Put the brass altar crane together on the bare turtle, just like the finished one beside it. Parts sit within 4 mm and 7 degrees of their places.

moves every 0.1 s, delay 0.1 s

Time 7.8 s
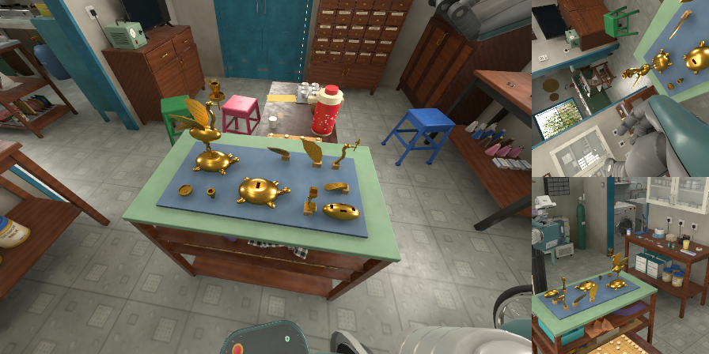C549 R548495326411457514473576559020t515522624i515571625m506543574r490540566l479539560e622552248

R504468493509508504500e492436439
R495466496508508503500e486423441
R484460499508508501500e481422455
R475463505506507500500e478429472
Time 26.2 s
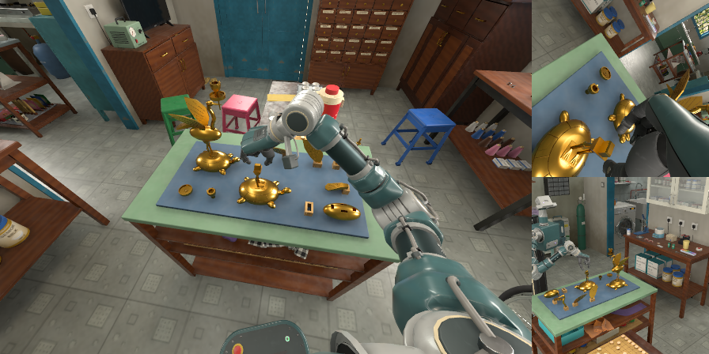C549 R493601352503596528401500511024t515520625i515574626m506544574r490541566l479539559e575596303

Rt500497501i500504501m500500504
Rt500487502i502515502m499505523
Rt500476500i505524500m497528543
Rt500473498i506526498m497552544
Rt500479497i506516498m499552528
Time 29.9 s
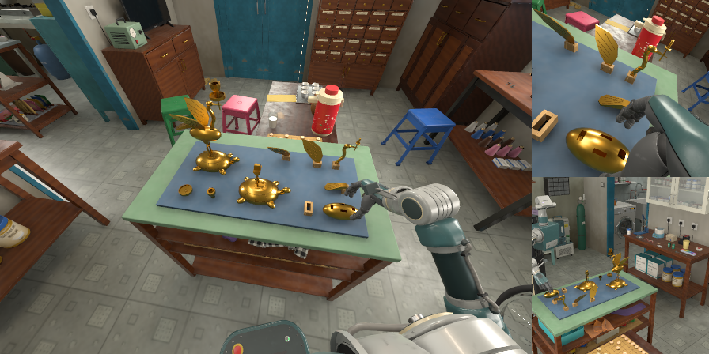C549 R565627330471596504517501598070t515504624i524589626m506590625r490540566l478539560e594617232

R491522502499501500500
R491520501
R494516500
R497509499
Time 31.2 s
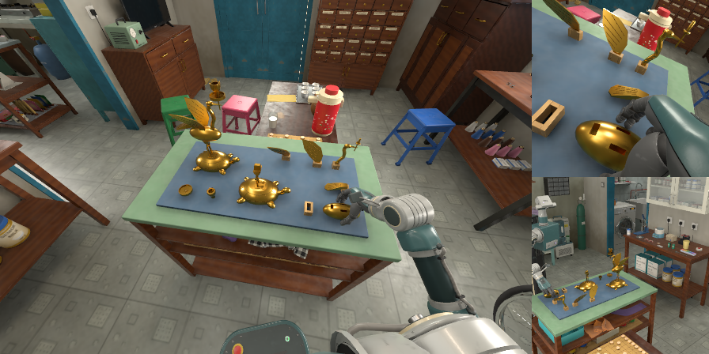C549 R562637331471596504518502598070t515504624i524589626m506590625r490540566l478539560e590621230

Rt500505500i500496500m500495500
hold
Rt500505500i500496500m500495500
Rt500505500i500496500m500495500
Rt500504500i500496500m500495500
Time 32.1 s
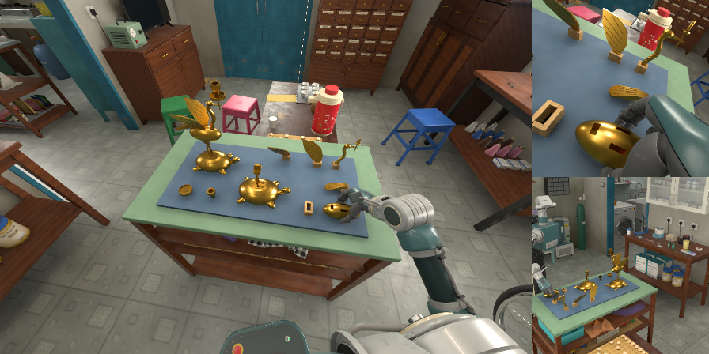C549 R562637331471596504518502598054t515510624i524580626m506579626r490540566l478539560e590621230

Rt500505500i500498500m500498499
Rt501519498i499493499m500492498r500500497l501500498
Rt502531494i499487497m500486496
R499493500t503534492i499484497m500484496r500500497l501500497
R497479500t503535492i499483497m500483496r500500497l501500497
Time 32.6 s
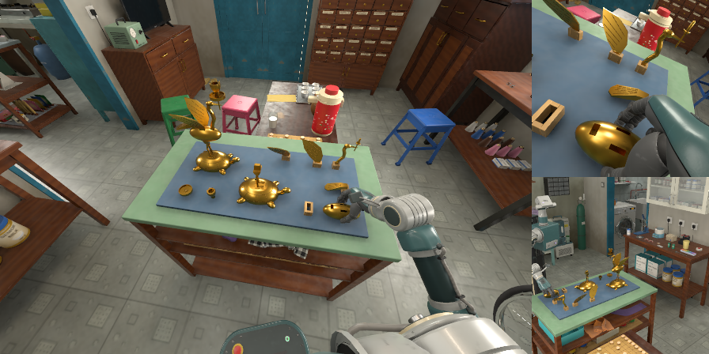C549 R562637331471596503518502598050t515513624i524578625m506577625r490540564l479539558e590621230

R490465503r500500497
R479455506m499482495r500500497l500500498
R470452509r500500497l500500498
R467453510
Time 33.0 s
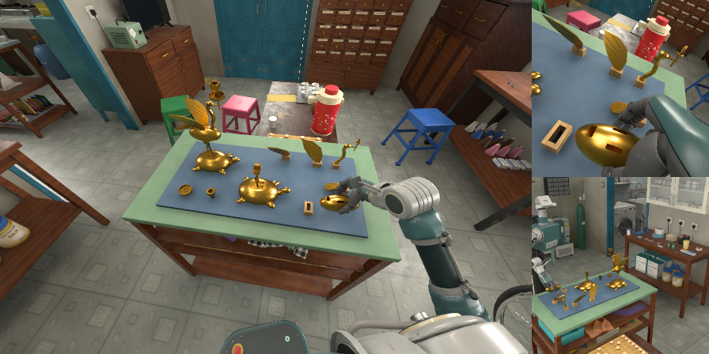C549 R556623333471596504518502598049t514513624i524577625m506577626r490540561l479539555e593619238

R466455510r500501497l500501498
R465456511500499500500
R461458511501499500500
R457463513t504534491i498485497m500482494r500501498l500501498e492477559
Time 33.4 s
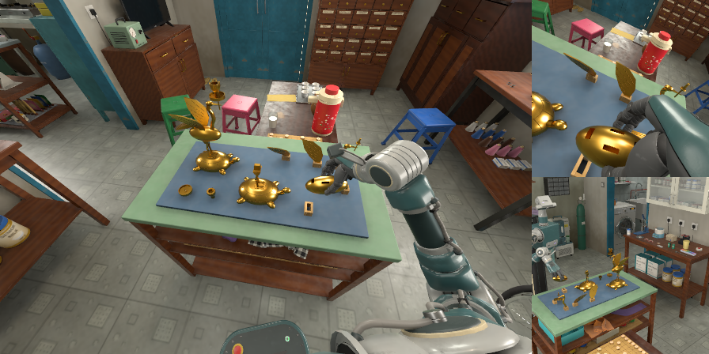C549 R542606338472596503518502598048t514514625i524576625m506577626r490541558l479540553e594613262

R453470514e494470555
R451478515e491468550
R449485516r499502499e478482545
R447491516501499501500e468489540
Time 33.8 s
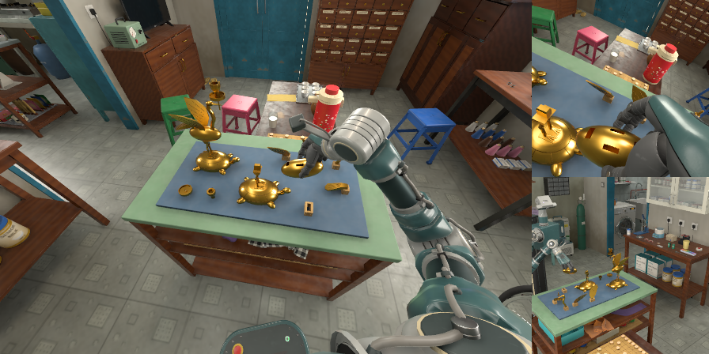C549 R523596344472596504518501598048t515514624i524576625m506577626r490541556l478541551e590602286

R446495516e465490536
R447497516e462493531
R454500514e464499523
R466505509e474503512
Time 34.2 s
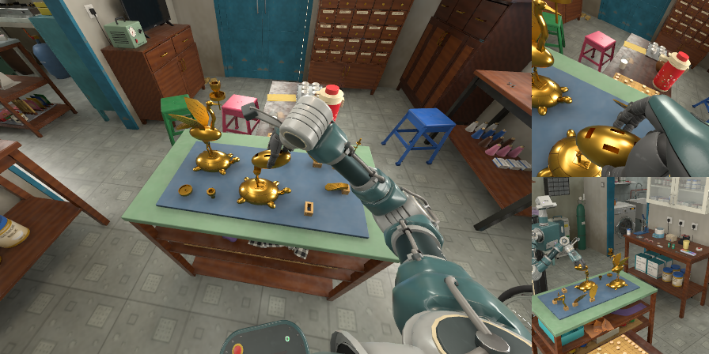C549 R501595351471596504517501599048t515514624i524576625m506577626r490543556l478541551e575598302

R481507505501500500500
R492504501
hold
hold
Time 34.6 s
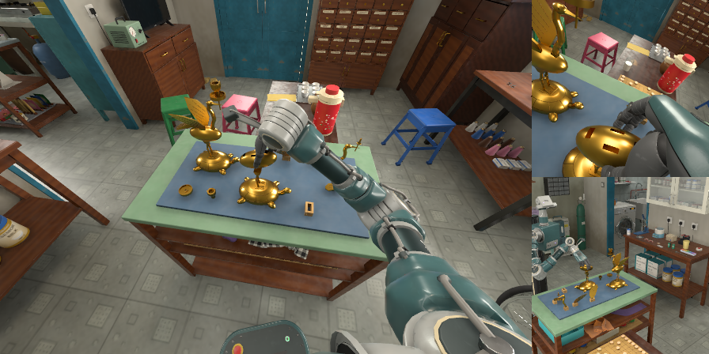C549 R494597354472596505517500599048t515514624i524576625m506577626r490543556l478541551e568599305

hold
hold
R501497499501500506500
R502497499502499511500
R504497498503499513500
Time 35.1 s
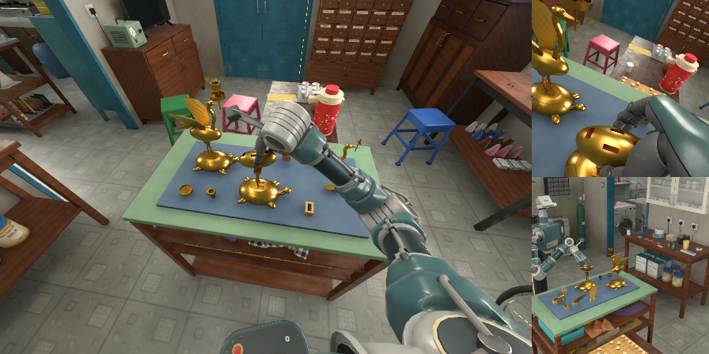C549 R494597354466594505517500599048t515514624i524576625m506577626r490543556l478541551e569599304

R503496498503499513500
R502496499503499513500
R502497499502500513500
R502498499501500508500
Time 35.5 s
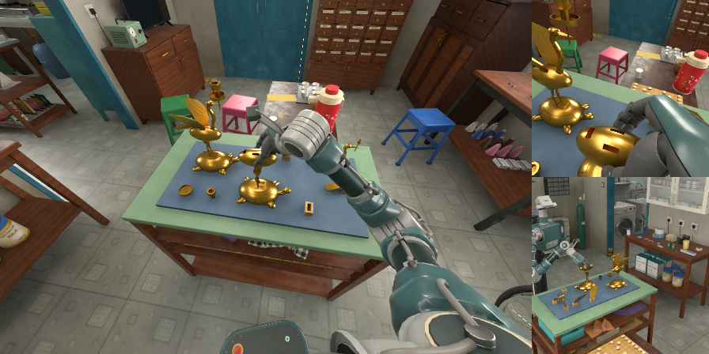C549 R495596354449586509516499599048t515514624i524576625m506577626r490543556l478541551e574605297

R500498499501500503500
R499497499
hold
Rt505534492
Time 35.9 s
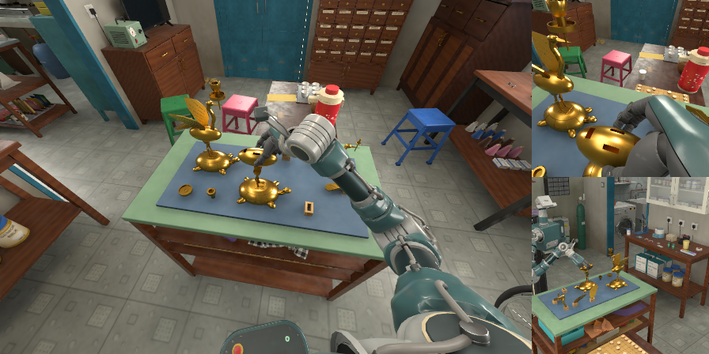C549 R495596354445583509516499599048t515514624i524576625m506577626r490543556l478541551e576607294

hold
hold
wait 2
R499499498
hold
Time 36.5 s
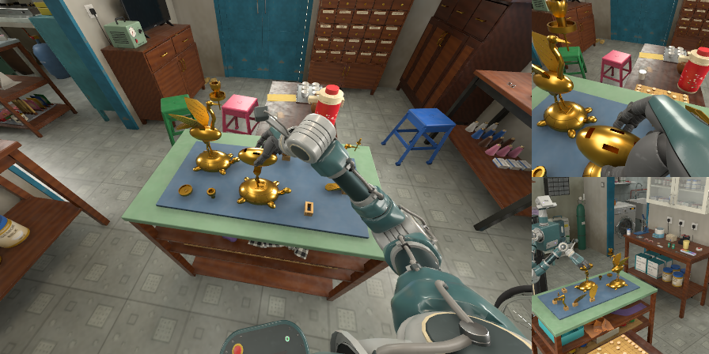C549 R495596354445583509516499599048t515514625i524576625m506577626r490543556l478541551e576606294

hold
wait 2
R499499499500499500500
R499501499
R499503499
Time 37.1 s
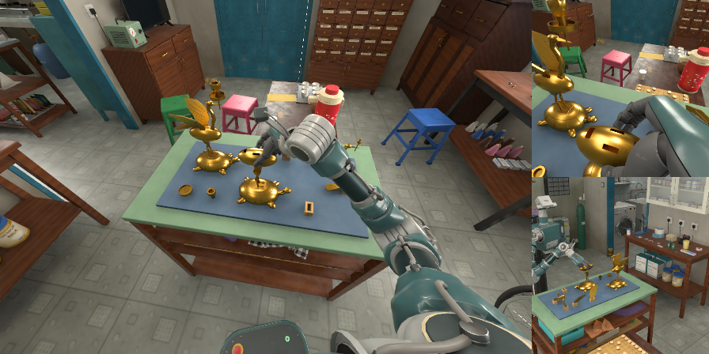C549 R495596354445583509516499599048t515514625i524576625m506577626r490543556l478541551e576607294

R499503498
R499503498
R500504498
R500504499
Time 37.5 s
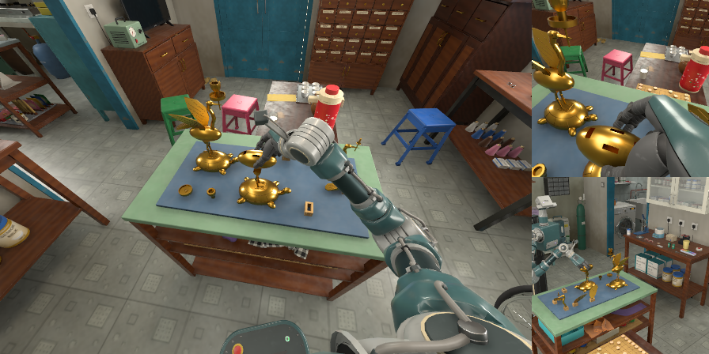C549 R494598354445583509515499599048t515514625i524576625m506577626r490543556l478541551e576608293

R500503499
R499503499
R499504498
R499504498
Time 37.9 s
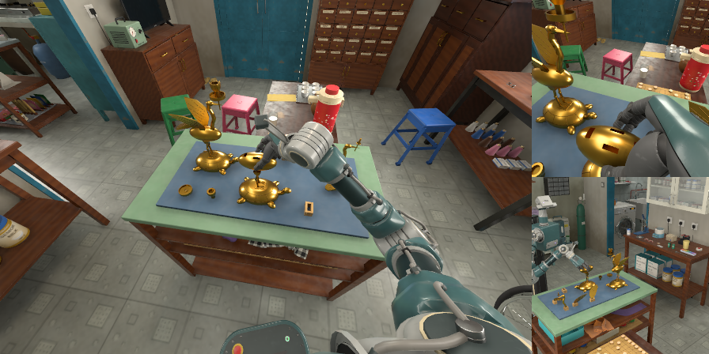C549 R495601354445583509515499599048t515514625i524576625m506577626r490543556l478541551e577609292

R499504498
R500503499
R500502499
hold
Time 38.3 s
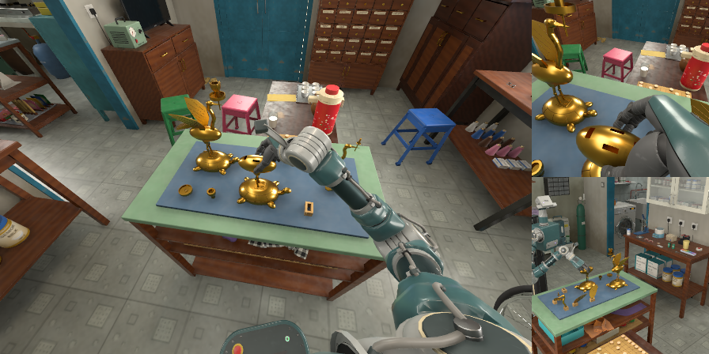C549 R494603354445583509515499599048t515514625i524576625m506577626r490543556l478541551e577610290

hold
R499501498t501518497i498492499m500490497
Rt499500500i500499500m500499500
Rt500499500i500501500m500501500
Rt500499500i500501500m500502500
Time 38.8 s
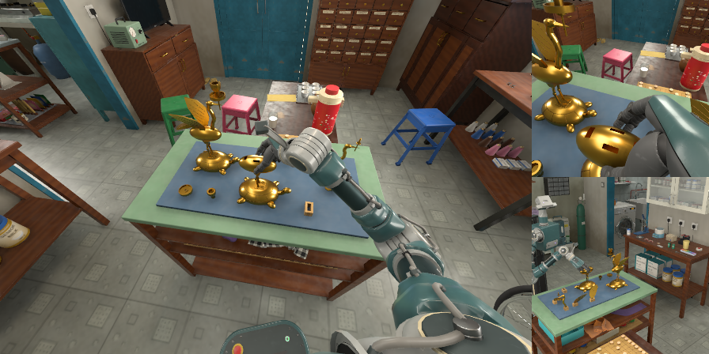C549 R495603354445583509515499599051t515512625i524577626m506578626r490543556l478541551e577610290

Rt500499500i500502500m500502500
Rt500498500i500502500m500502500
R499500499t500493500i500508500m500508500r500499504l500500502
Rt500490500i499515500m500512500l500499503
Ri499512500m501510500r500498507l501498506
Rt499496500i500505500r500500504
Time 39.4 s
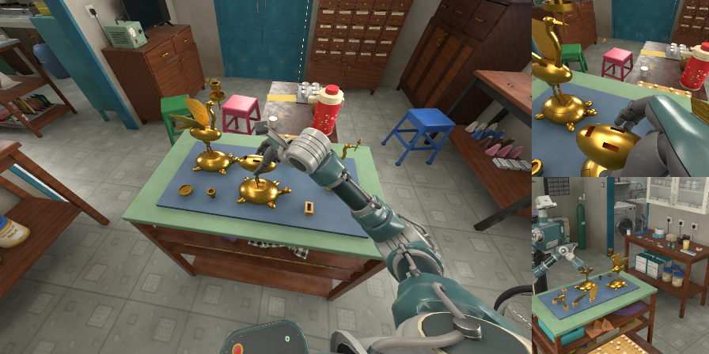C549 R495604354445583509515499599061t516508625i524583626m506584626r490542557l478541552e577610290

Rr500501503l500500503
Rr500500502l500500502
Rr500500502
Rr500499502l501499502
R502495498r500499503
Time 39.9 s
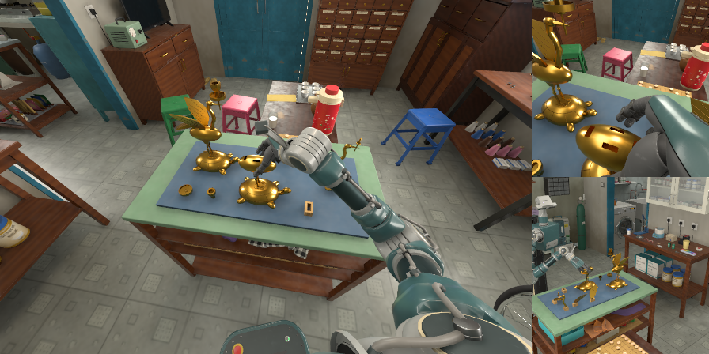C549 R495604354445583509515499599075t515502625i524592626m507592626r490542563l478540557e577610290

R507487498
R512480497r500499502
R514477496
R512481497
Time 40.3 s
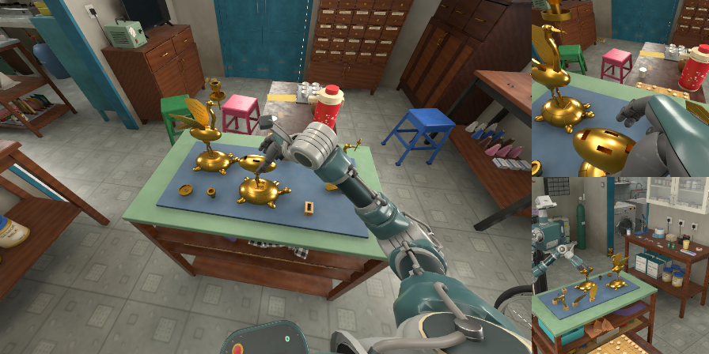C549 R497599354445583509515499599075t515502625i524592626m507592626r490540566l479539559e579608291

R505490498r500500499
hold
hold
hold
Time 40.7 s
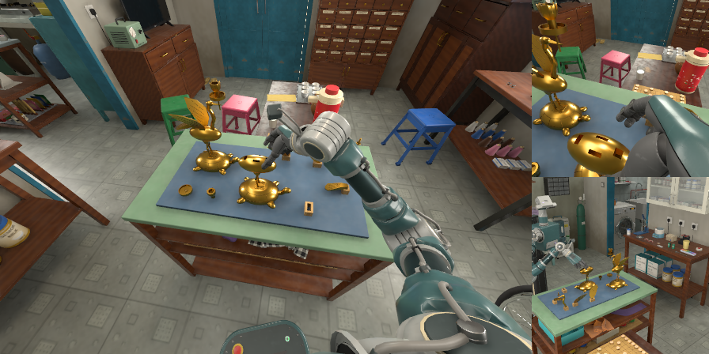C549 R501594353445583509515499599075t515502625i524592626m507592626r490540566l479539559e581605292

Ri499500500m500499500
Rt500497500i497504500m499487497
Rt500492500i494509500m498464482
Rt500488499i493512499m499457463
Rt501489498i494509498m501467454
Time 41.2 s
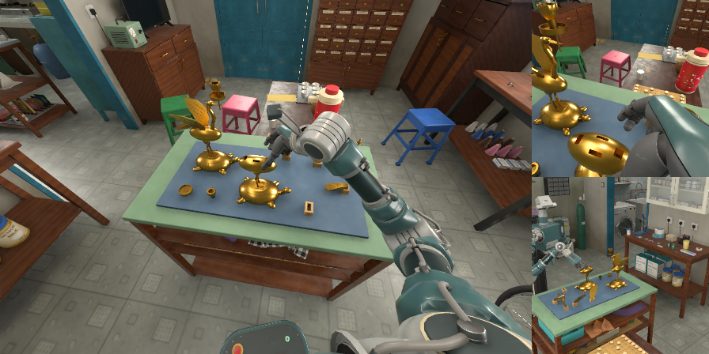C549 R501594353445583509515499599073t515499625i521596626m505577621r490540566l479539559e581605292

hold
Rt500497499m501496484
Rm500499495
hold
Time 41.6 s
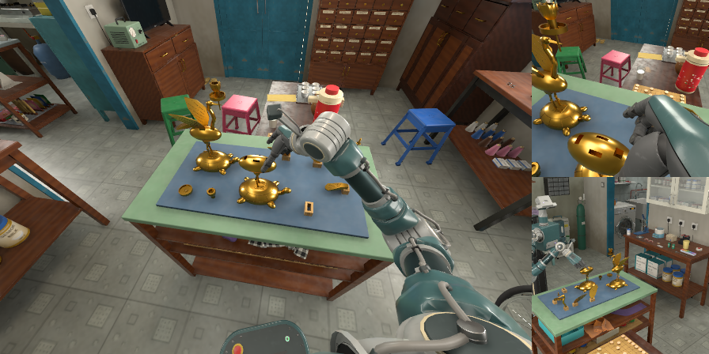C549 R501594353445583509515499599072t515488623i515605624m506544576r490540566l479539559e581605292

hold
R512503499500500499500t500511502i500495502
R527508500500500498500t500516502i500489502e526494482
R540513500500500497500t500516501i500489501
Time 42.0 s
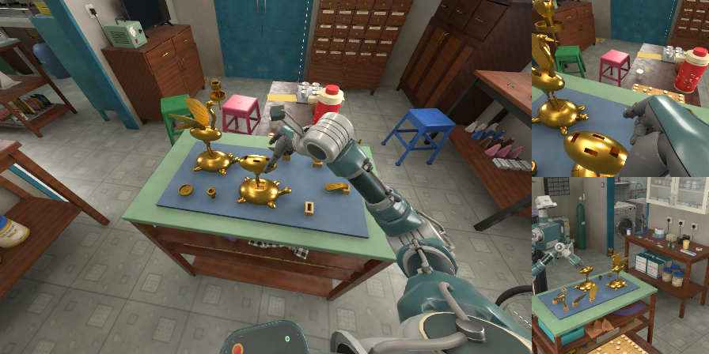C549 R502595353446583509515499599070t515489623i515604624m506544575r490540566l479539559e583605291

R546517500499500497500t500511500i500488500
R548519500499501497500t500509499i500490499
R549519501500501496500t500512500i500489500
R549520501500500496500t500513500i500488500
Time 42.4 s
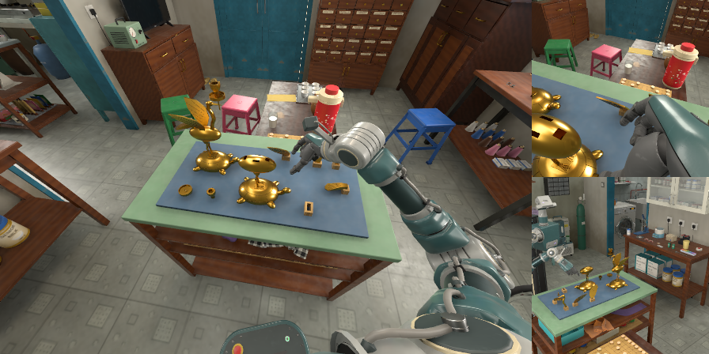C549 R523603354449586508515500599042t515508624i515587625m506544574r490540566l479539559e597601278

R549519501500500496500t500512500i500487500
R549519501500501496500t500499500i500496500
R549519501499501496500t500506499i500492499m500500499r500500499
R549520501499501496500t500499500i500498500m501500500r500500501
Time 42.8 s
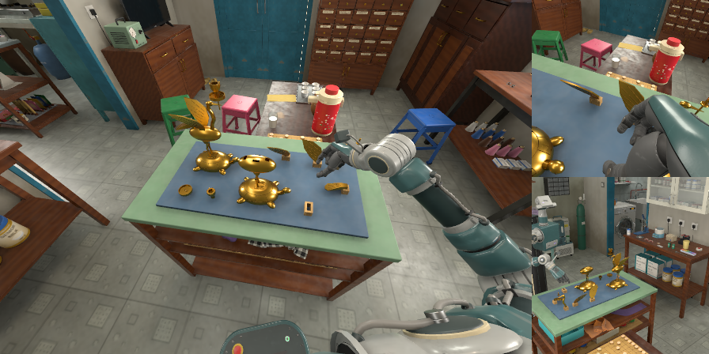C549 R544611354454589508516499599027t515518625i515576625m506544574r490540566l479539559e609594263

R549519501500501496500t500503500i500496500m501500500r500500501
R548519501500500496500t500504500i500495500m500500501r500500501
R544519501500500496500t501517496i501483496m500500497r500500497l500501498
R528522501t500502500i500499500m499500500r500500499l500500501
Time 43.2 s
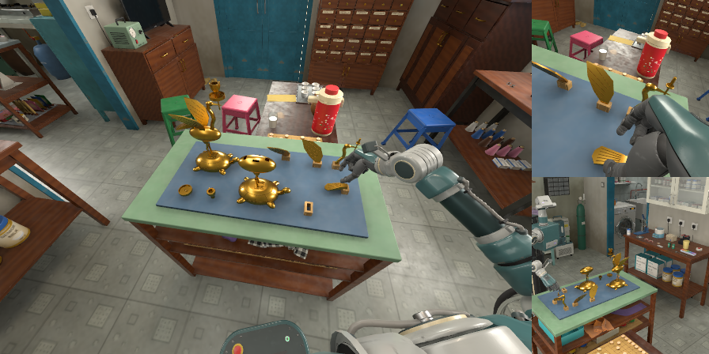C549 R565619355459591508516499599020t515522624i516570625m507543574r490540566l479539559e614588253

R511522501i500504501l500500501
R501515500i499509502r500500501
Rt500496501r500500501
hold
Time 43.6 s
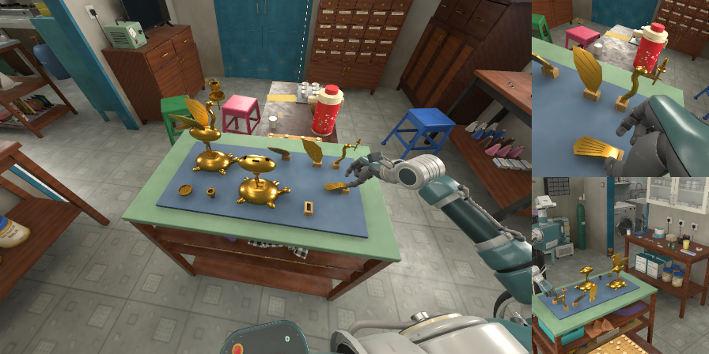C549 R571627356460592508516498599019t515523624i516570625m506544574r490540566l478539560e614590249

hold
R497504500499501499500
R494510501
R491514501
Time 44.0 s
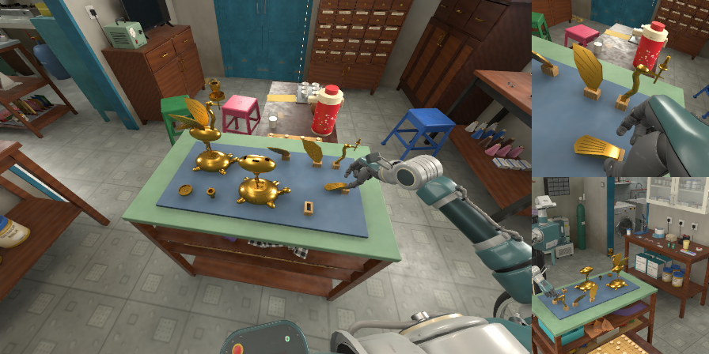C549 R570628356461592507517499599020t515522625i515571625m506544574r490540566l478539560e614590250

R491515501
R493513500
R494510500
R496506499
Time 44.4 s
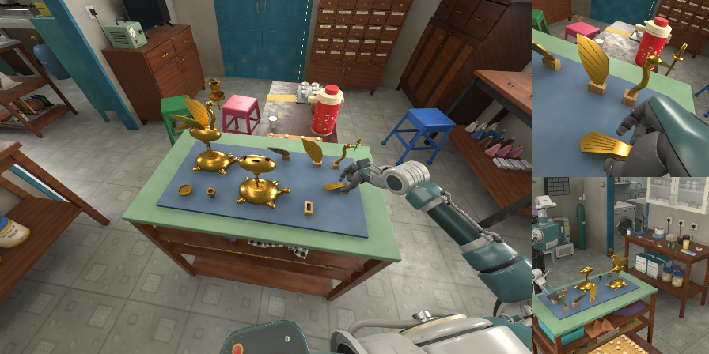C549 R568634356461592507517499599020t515522625i515571625m506544574r490540566l478539560e612594251

hold
hold
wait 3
R500498499
hold
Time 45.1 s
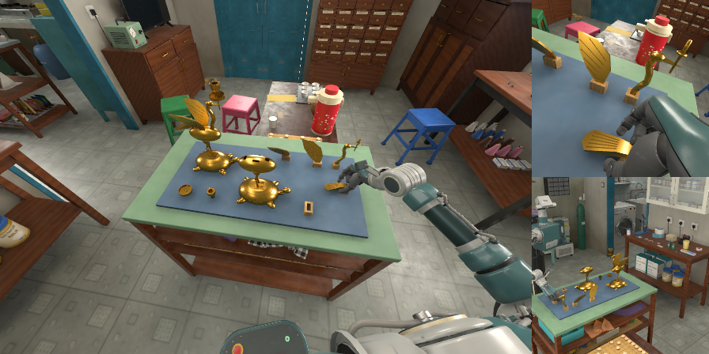C549 R567635356461592507517499599020t515522625i515571625m506544574r490540566l478539560e611595251

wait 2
Rt500507500i500496500
hold
Rt500507500i500496500
Rt500506500i500495500
